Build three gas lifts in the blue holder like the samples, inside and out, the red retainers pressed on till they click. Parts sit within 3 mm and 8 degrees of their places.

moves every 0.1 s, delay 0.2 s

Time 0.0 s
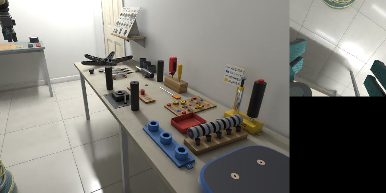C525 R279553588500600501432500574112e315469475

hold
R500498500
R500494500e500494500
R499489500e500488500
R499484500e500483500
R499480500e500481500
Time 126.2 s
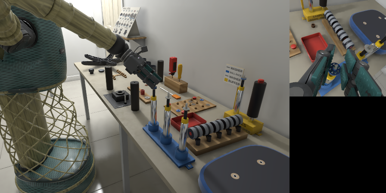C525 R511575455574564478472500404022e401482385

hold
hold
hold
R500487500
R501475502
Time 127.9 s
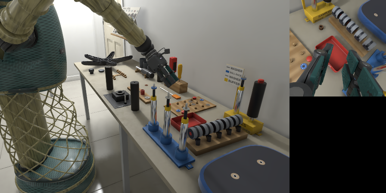C525 R536588483558573464448500415029e444482425

R518539523504513505500
R518540522504513504500
R517541520503510503500
R515541518502506502500
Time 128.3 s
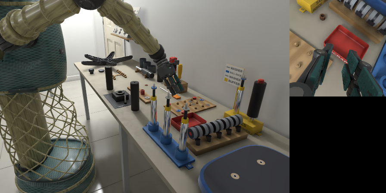C525 R545605494543580458431500428029e458496441

R510534513
R505525507501500499500
R502512502
R500503500
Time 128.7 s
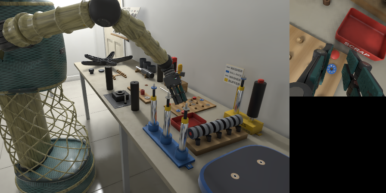C525 R550622501537582456425499434029e465508450

R500499500
hold
R500501500
R499509499
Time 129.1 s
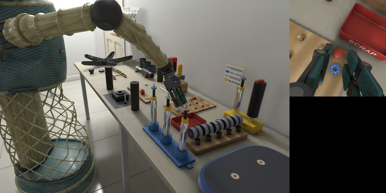C525 R551624501538582457425500434029e465508450

R498516497
R499516498
R499511499
R499505500
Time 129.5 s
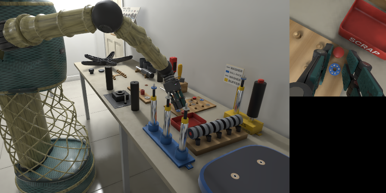C525 R550630500538582457425500434029e466512450

hold
hold
hold
R500500500500500500489
hold
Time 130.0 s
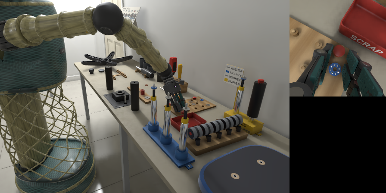C525 R550631500538582457425500434029e466512450

hold
hold
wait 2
R500486498
R500471494
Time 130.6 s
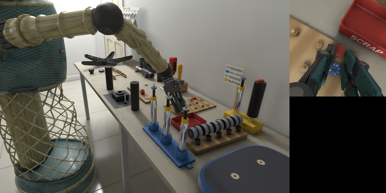C525 R550631500538582457425500434022e466512450

R499463481
R498464468500499500500
R497467460500497500500
R497468456500496501500
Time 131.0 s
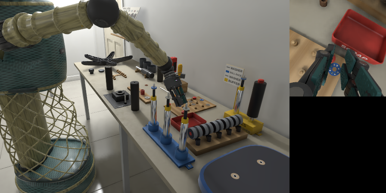C525 R550617492539582458425501433022e460503442

R497468456500496501500
R498469457500496500500
R498469456500496500500
R497469455499496500500
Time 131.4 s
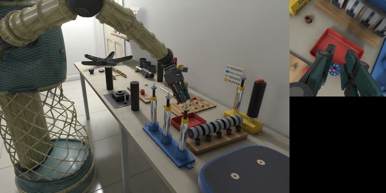C525 R548603473541582460430501429022e449493425

R497470456500496500500
R498470456500496500500
R498470455500496500500
R497471455500496500500
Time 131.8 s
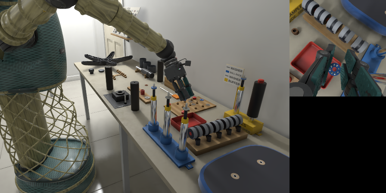C525 R547589452544582463435500424022e436487410

R497472455499496500500
R497472454499495500500e469500472
R498474454500495500500
R497476453500496500500
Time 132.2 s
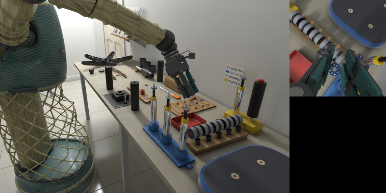C525 R546577432546582466440500420022e421486397

R497477453500496500500
R497481455500497500500
R498492465
R499502477
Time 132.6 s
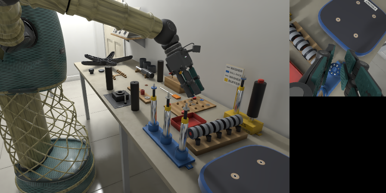C525 R545567411548582469445500416022e409487387

R500504489499500499500
hold
hold
hold
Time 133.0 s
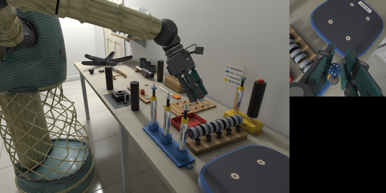C525 R544568404549582469446500416022e406489385

hold
hold
R490501503
R482504505
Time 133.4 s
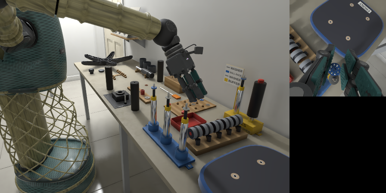C525 R544568404549582469446500416022e406489385

R486506503
R495508501500500501500
R500510501
R501510501
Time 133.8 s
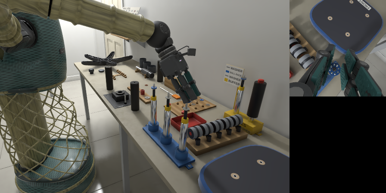C525 R539570405548582469446500416022e403489383

R499510501
R499509501
R500505501
R500501500
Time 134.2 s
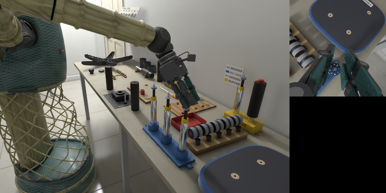C525 R539575405548582469446500416022e404491383

hold
hold
R500500501500500500510
R500500501500500500507
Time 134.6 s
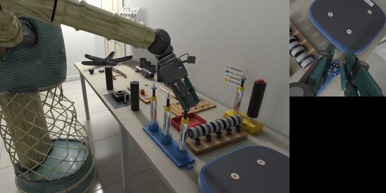C525 R539576405548582469446500416022e404491383

hold
hold
hold
hold
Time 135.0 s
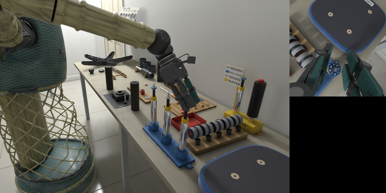C525 R539576405548582469446500416029e404491383

R500486501
R501475503
R505477515500499500500
R510488528500498500500
R516500540500496500500
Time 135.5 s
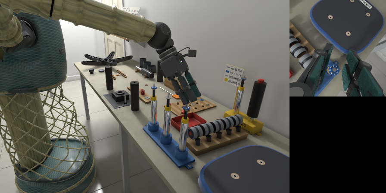C525 R540568408549582469446500416029e404488384

R519508547500493500500
R520511549500491500500
R519512549500489500500
R519513549500488499500e526505518
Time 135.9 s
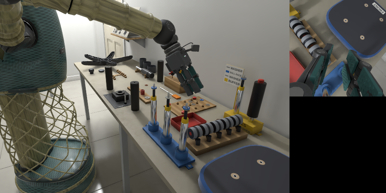C525 R548571427551582474454500411029e416486393

R519514548500488499500e526507518
R519514548500488500500
R519515548500488500500
R519516548500488499500
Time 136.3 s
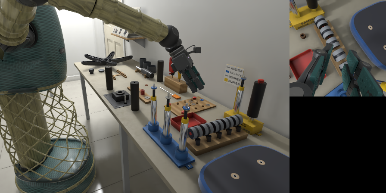C525 R557577449555582483471500404029e428487402

R519516548501488499500
R519517548501488500500
R519518547500488500500
R518518547500488499500
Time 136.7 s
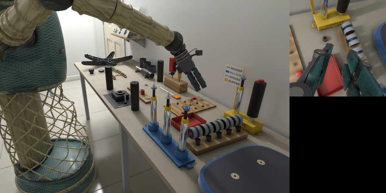C525 R566585470557582494489500401029e440491413

R518518546500488499500
R518520546500488499500
R519521546501489500500
R519522546501489500500
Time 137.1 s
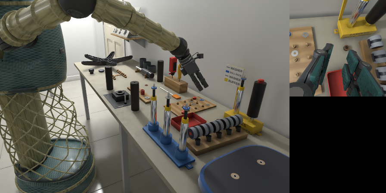C525 R574594491557582504507499400029e451498425

R518521545500488499500
R517522545500488499500
R518523545500489499500
R518524544500490499500
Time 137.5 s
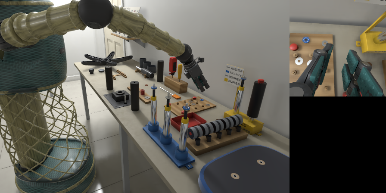C525 R582604511555582514525500403029e460508438

R518524544500491499500
R518525542500493499500
R516526539500495499500
R512526528
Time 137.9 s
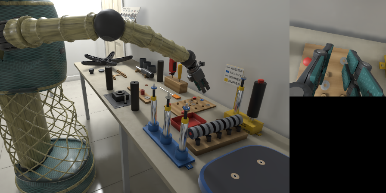C525 R590615531553582521538500407029e468522454

R507522516
R503512506
hold
R501499499
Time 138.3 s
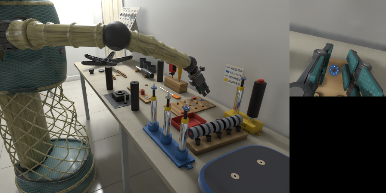C525 R593624540553582522539500408029e471531464

hold
R500501499
R500509497
R499517496
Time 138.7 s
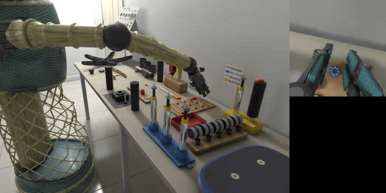C525 R594624540553582522539500408029e471531464

R499517497
R500511499
R500504500
hold
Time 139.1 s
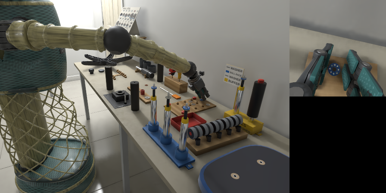C525 R593631538553582522539500408029e471535464

hold
R500500500500500500489
hold
hold
hold
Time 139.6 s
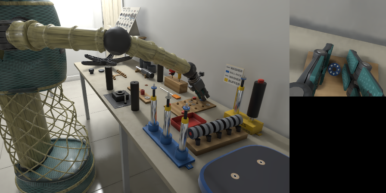C525 R593631538553582523539500408024e471535464

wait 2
R499487499
R497473495
R490465484
R482466473
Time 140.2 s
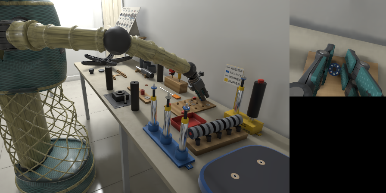C525 R593627538553582522539500408023e471531462

R478468465
R476472462
R476473461
R476473461
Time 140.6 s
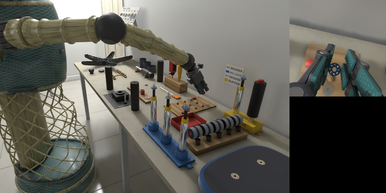C525 R585613525554581522539499408023e464517444

R476474461
R476475460
R475476460
R474476460
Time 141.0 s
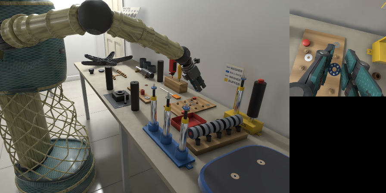C525 R575601508554581522539499408023e454506426

R475476460
R475477459
R475478459
R475478459
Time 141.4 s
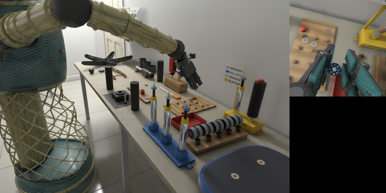C525 R564590490554581522539499408023e440500409

R474479459
R474480458501500501500
R474480458e461503467
R474480458e461505469
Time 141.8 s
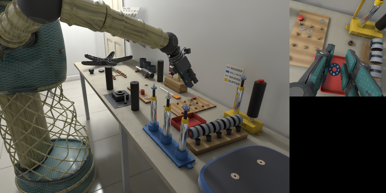C525 R552581472554581522539499408023e423498393

R474481458e460505471
R475481458e461506474
R474484458
R475486460
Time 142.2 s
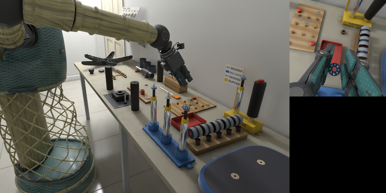C525 R541572453553581523539500408023e405500380

R480493467
R486500476
R493502488
hold
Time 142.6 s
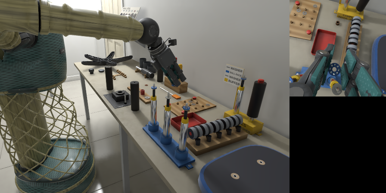C525 R531567437553581523539500408023e392504373

hold
hold
R492502493
R485505487
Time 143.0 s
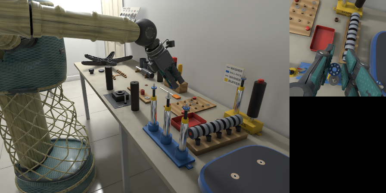C525 R530568435553582523539500408023e391504372

R488506490
R496507497
R501509501
R501510502
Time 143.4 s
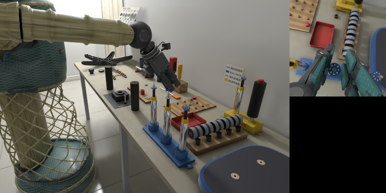C525 R526570431553581523539500408023e386507370

R499509501
R499509500
R500506500
R500502501
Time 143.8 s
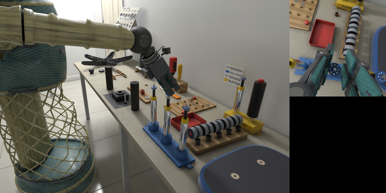C525 R526574431553582523539500408023e387508370

hold
hold
R500500501500500500510
R500500501500500500506
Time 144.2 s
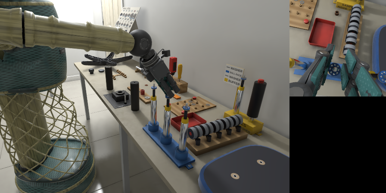C525 R526575431553582523539500408023e387508370

hold
hold
R500499500
hold
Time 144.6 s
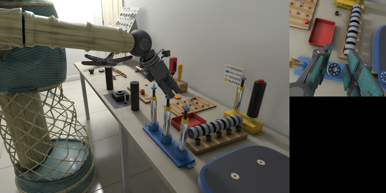C525 R526576431553582523539500408030e387508370

hold
hold
R500487501
R501476503
